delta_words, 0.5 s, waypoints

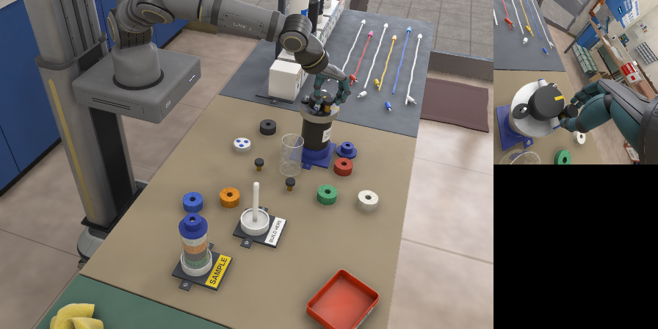R 211 629 962, -1 100 -1, 98 1 18, 33, tips 14 16 105, 17 62 106, 3 61 105. Base. Camera 830, 1 66 75, 100 -1 0

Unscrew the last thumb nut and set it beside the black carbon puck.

R right 0 cw 70 close 1t499501500i500500499m501501500 B500500500
